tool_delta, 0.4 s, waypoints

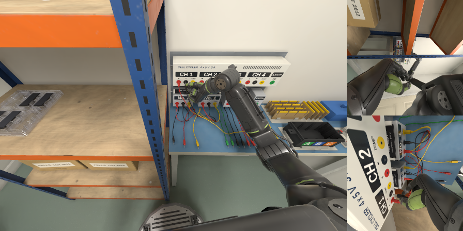R 69 388 522, -74 17 65, 21 98 -1, 0, tips 16 35 124, 16 56 126, 7 45 63, -10 43 56, -22 42 51. L -217 563 -60, 75 -66 5, -7 -15 -99, 10, tips 15 -34 125, 21 -59 126, 4 -59 126, -13 -60 122, -28 -62 109. Base. Head -9 49. Camera 611, 0 75 66, 100 0 0

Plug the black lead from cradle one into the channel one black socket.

R504501501500500500499t501509497i501489496m500500500r499500501l500500500 L500500500500500500499t500500500m500500500r500500500l500500500 B500500500
